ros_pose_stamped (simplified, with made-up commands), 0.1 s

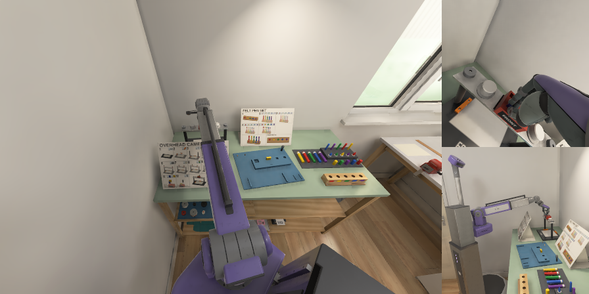R 682 -451 1079, 2 -4 -100, 79 -62 4, 0, tips 16 41 122, 23 57 122, 9 54 123, -8 29 64, -17 31 57. Base. Head -49 44. Camera 10 108 1667, 48 -54 -69, -75 -66 0
pose: {position: {x: 0.6823, y: -0.4508, z: 1.0794}, orientation: {x: 0.899, y: 0.437, z: 0.002, w: 0.020}}
gripper: {position: 0.0000}
thumb: {thumb_x: 0.0165, thumb_y: 0.0407, thumb_z: 0.1220}
index: {index_x: 0.0230, index_y: 0.0566, index_z: 0.1215}
middle: {middle_x: 0.0088, middle_y: 0.0545, middle_z: 0.1235}
ring: {ring_x: -0.0075, ring_y: 0.0288, ring_z: 0.0644}
little: {little_x: -0.0173, little_y: 0.0306, little_z: 0.0565}
base: {forward: 0.0000, left: 0.0000, turn_left: 0.000}
head: {pan: -0.847, tilt: 0.759}

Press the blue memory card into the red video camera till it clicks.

pose: {position: {x: 0.6822, y: -0.4504, z: 1.0785}, orientation: {x: 0.899, y: 0.437, z: 0.001, w: 0.020}}
gripper: {position: 0.0036}
thumb: {thumb_x: 0.0165, thumb_y: 0.0377, thumb_z: 0.1220}
index: {index_x: 0.0230, index_y: 0.0586, index_z: 0.1215}
middle: {middle_x: 0.0088, middle_y: 0.0565, middle_z: 0.1225}
ring: {ring_x: -0.0076, ring_y: 0.0288, ring_z: 0.0630}
little: {little_x: -0.0165, little_y: 0.0306, little_z: 0.0574}
base: {forward: -0.0002, left: -0.0002, turn_left: 0.000}
